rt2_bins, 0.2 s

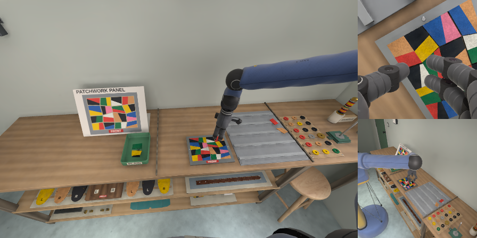R 650 -290 71, 0 1 -100, -85 52 0, 21, tips 0 -23 177, 15 21 178, -15 21 178. Base. Head -5 45. Camera 138 -13 734, 70 -5 -71, -8 -100 0

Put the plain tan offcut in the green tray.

0 133 82 128 128 128 115 219 128 128 128 128 128 128 128 128 128 128 128 128 128 128
